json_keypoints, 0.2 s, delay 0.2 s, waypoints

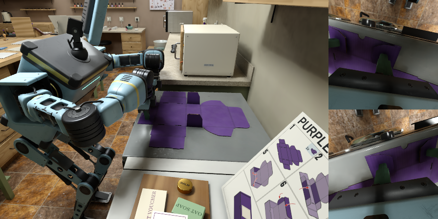R 467 -61 21, -1 24 -97, -7 97 24, 0. L 457 90 20, 2 -24 -97, -7 97 -24, 0. Base. Camera 683 -837 491, -15 87 -48, 98 17 0
{"right": {"points": [468.9, -90.1, 137.1, 468.1, -70.9, 18.2, 466.7, -51.6, 23.0]}, "left": {"points": [454.7, 118.6, 137.1, 456.4, 100.0, 18.1, 457.7, 80.6, 22.8]}, "base": [0.0, 0.0, 0.000]}

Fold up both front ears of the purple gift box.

{"right": {"points": [471.2, -115.3, 172.3, 471.6, -105.3, 52.3, 470.1, -85.6, 55.6]}, "left": {"points": [453.7, 152.8, 169.5, 455.7, 134.3, 50.5, 457.0, 114.9, 55.2]}}
